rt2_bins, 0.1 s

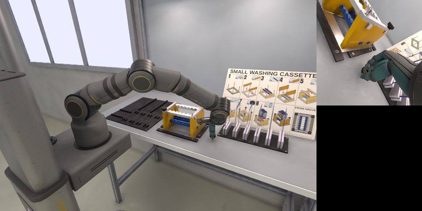R 427 -373 25, 0 0 -100, 91 41 0, 20, tips 14 24 106, 18 56 105, 4 56 105. Base. Camera -281 -596 502, 74 54 -40, 56 -82 -8

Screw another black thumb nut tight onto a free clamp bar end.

0 128 128 131 128 128 128 242 128 128 128 128 128 128 128 128 128 128 128 128
